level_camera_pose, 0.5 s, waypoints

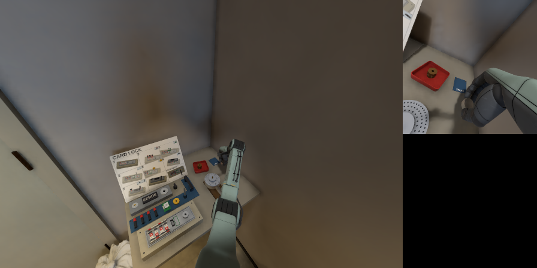R 155 686 701, 0 100 0, -17 0 99, 24, tips 20 33 148, 30 76 150, 8 77 150, -13 52 67. Base. Camera 1681, 0 54 84, 100 0 0
R539671425500600500483500599024t500500500i500500500m500500500r500500500 B500500500

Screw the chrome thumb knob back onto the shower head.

R539665425500600500484500599010t500508498i499496499m500495498 B501500500
